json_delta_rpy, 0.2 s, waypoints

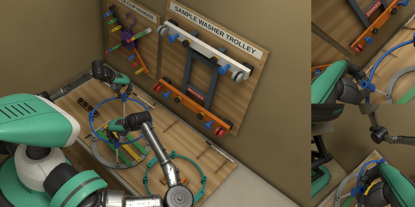R 341 -25 1045, 0 -1 -100, -25 97 -1, 11, tips 15 32 124, 24 59 125, 6 57 124, -10 43 56, -22 42 51. L 541 147 1045, 1 -1 -100, -97 25 -1, 11, tips 15 -35 124, 23 -63 126, 7 -60 125, -11 -43 56, -22 -42 51. Base. Camera -187 -659 2204, 51 43 -75, 69 -73 6

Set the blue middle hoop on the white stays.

{"right": {"position": {"x": 0.3, "y": 0.9, "z": -0.4}, "rotation": {"roll": 0.0, "pitch": -0.2, "yaw": 0.0}, "grip": 0.00, "thumb": {"thumb_x": -1.0, "thumb_y": 20.0, "thumb_z": -7.0}, "index": {"index_x": -2.1, "index_y": -10.5, "index_z": -4.2}, "middle": {"middle_x": -0.1, "middle_y": -7.5, "middle_z": -3.8}, "ring": {"ring_x": -0.2, "ring_y": -0.6, "ring_z": -0.2}, "little": {"little_x": 0.5, "little_y": -0.4, "little_z": 0.3}}, "left": {"position": {"x": -0.6, "y": -1.3, "z": -1.4}, "rotation": {"roll": -0.1, "pitch": 0.1, "yaw": -0.1}, "grip": 0.00, "thumb": {"thumb_x": 0.0, "thumb_y": -19.0, "thumb_z": -7.0}, "index": {"index_x": -1.1, "index_y": 10.2, "index_z": -3.3}, "middle": {"middle_x": -0.6, "middle_y": 10.4, "middle_z": -4.5}, "ring": {"ring_x": -0.2, "ring_y": -0.3, "ring_z": -0.1}, "little": {"little_x": 0.5, "little_y": 0.3, "little_z": 0.2}}, "base": {"forward": 0.1, "left": 0.0, "turn_left": 0.0}}
